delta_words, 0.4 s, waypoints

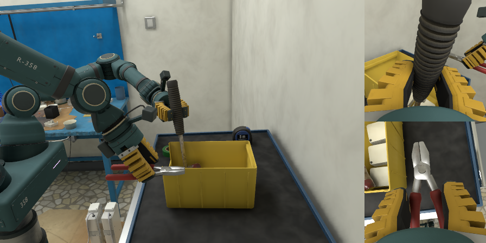R -95 326 545, 51 86 -2, -4 0 -100, 42. L -34 283 760, 44 6 -90, -90 -1 -44, 26. Camera 499, -2 38 93, 100 6 0

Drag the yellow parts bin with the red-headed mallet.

R left 1 up 1 close 9 L left 41 away 44 tipaway 0 close 20
